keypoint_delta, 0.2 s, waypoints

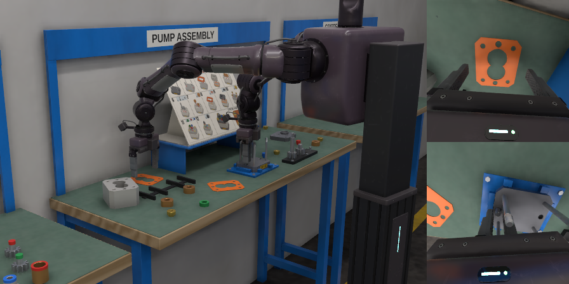R 124 543 1813, 0 100 0, 38 0 92, 17. L -235 556 1726, -1 100 0, 49 1 87, 110. Base. Camera 1444, 0 26 97, 100 -1 0

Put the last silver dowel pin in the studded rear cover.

R502474504500500501501500500 L500500500 B500500500
